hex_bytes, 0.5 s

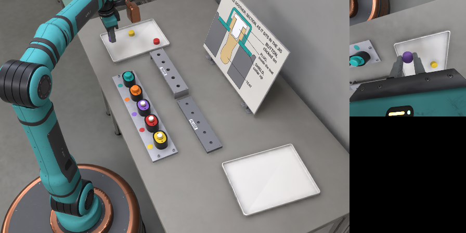R -300 1051 1284, 0 100 1, -40 -1 92, 27. Camera 2003, -3 78 63, 100 4 0

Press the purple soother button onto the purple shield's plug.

809227805800800800FFF
